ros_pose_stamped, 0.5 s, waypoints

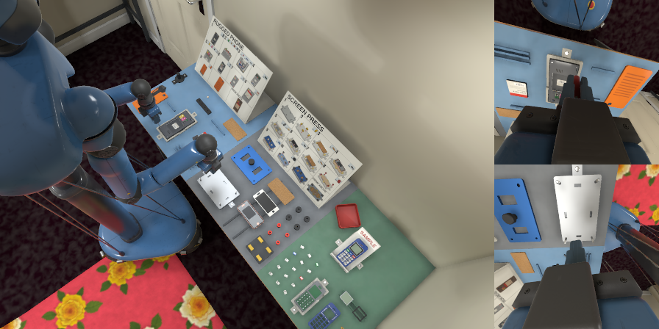R 367 -270 138, 0 0 -100, -99 -15 0, 0. L 318 106 96, 1 -1 -100, -4 100 -1, 13. Base. Camera 151 -775 1407, 25 31 -92, 79 -62 0
right_pose: {position: {x: 0.3672, y: -0.2703, z: 0.1376}, orientation: {x: 0.760, y: -0.650, z: 0.000, w: 0.003}}
right_gripper: {position: 0.0000}
left_pose: {position: {x: 0.3183, y: 0.1057, z: 0.0956}, orientation: {x: -0.022, y: 1.000, z: -0.003, w: 0.004}}
left_gripper: {position: 0.0132}
base: {forward: 0.0000, left: 0.0000, turn_left: 0.000}

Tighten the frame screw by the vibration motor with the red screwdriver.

right_pose: {position: {x: 0.3676, y: -0.2700, z: 0.1375}, orientation: {x: 0.759, y: -0.650, z: 0.000, w: 0.003}}
right_gripper: {position: 0.0004}
left_pose: {position: {x: 0.3195, y: 0.1065, z: 0.0995}, orientation: {x: 0.029, y: 1.000, z: -0.003, w: 0.000}}
left_gripper: {position: 0.0005}
base: {forward: 0.0000, left: -0.0001, turn_left: 0.000}
